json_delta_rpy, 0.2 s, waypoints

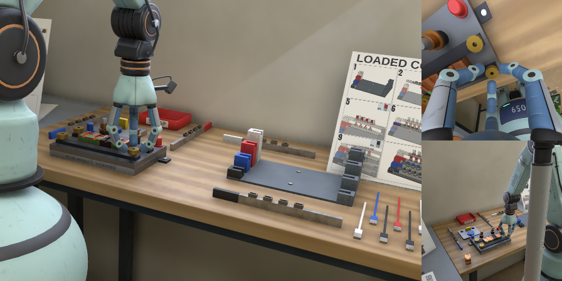R 325 -24 61, 1 0 -100, -85 -53 -1, 29, tips 0 -23 147, 20 11 147, -19 11 146. Base. Camera -483 -500 381, 89 34 -31, 37 -92 7

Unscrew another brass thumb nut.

{"arm": {"position": {"x": 0.0, "y": 0.0, "z": -5.9}, "rotation": {"roll": 0.0, "pitch": -0.1, "yaw": -22.0}, "thumb": {"thumb_x": 0.0, "thumb_y": -0.2, "thumb_z": 0.1}, "index": {"index_x": 0.4, "index_y": -0.3, "index_z": -0.1}, "middle": {"middle_x": 0.6, "middle_y": -0.4, "middle_z": 0.0}}}
